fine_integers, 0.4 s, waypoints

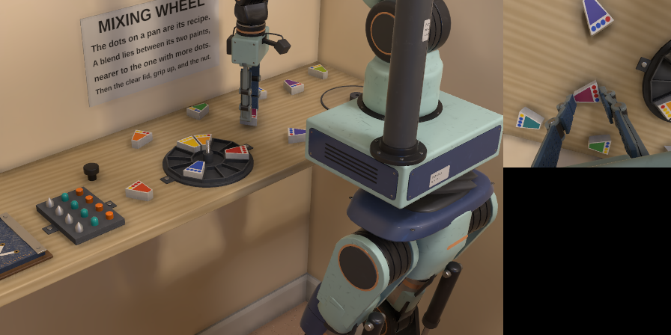R 486 -46 41, 1 0 -100, -54 84 -1, 46. Base. Camera -773 1053 861, 65 -57 -51, -66 -75 1
48605,-4562,4143,-8812,30025,-43,4603,0,0,0

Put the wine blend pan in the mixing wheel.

47123,-2762,9625,-11292,29207,-104,3751,-6,-3,-1
